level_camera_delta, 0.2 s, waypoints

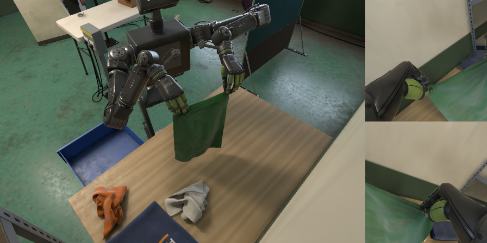R -21 613 600, 36 91 -19, 41 -34 -84, 0, tips 10 41 124, 22 50 125, 4 57 125, -12 47 122, -27 49 109. L 154 614 690, -7 91 -41, -42 35 84, 0, tips 17 -38 126, 20 -54 127, 4 -51 126, -13 -46 122, -27 -49 109. Base. Camera 1849, -3 76 65, 100 5 0

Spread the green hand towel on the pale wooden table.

R500500500t507517494i498488496m500496498r500500500l500500500 L500500500t500479492i499516494m500505497l500500500 B500500500
